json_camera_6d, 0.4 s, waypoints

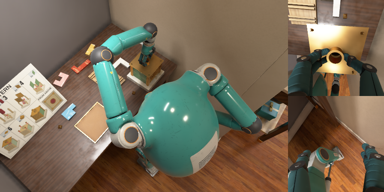R 296 128 1540, -29 12 95, 96 -3 29, 126, tips 0 -75 146, 12 74 147, -12 74 147. L 16 -204 1254, -5 46 89, 59 -70 40, 33, tips 0 25 145, 12 -24 147, -12 -25 147. Base. Camera 2012, 3 -43 -90
{"right": {"position": [0.296, 0.128, 1.540], "rotation": [-0.061, -0.993, 0.105, 0.956, -0.028, 0.294], "gripper": 0.126, "thumb": [0.000, -0.075, 0.146], "index": [0.012, 0.074, 0.147], "middle": [-0.012, 0.074, 0.147]}, "left": {"position": [0.016, -0.204, 1.254], "rotation": [-0.805, -0.544, 0.235, 0.590, -0.701, 0.399], "gripper": 0.033, "thumb": [0.000, 0.025, 0.145], "index": [0.012, -0.024, 0.147], "middle": [-0.012, -0.025, 0.147]}, "base": [0.000, 0.000, 0.000]}

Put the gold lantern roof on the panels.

{"right": {"position": [0.296, 0.128, 1.541], "rotation": [-0.061, -0.993, 0.106, 0.956, -0.028, 0.293], "gripper": 0.126, "thumb": [0.000, -0.075, 0.146], "index": [0.012, 0.074, 0.147], "middle": [-0.012, 0.074, 0.147]}, "left": {"position": [0.016, -0.203, 1.255], "rotation": [-0.805, -0.544, 0.235, 0.591, -0.701, 0.399], "gripper": 0.120, "thumb": [0.000, 0.071, 0.147], "index": [0.012, -0.067, 0.149], "middle": [-0.012, -0.070, 0.148]}, "base": [0.000, 0.000, 0.000]}
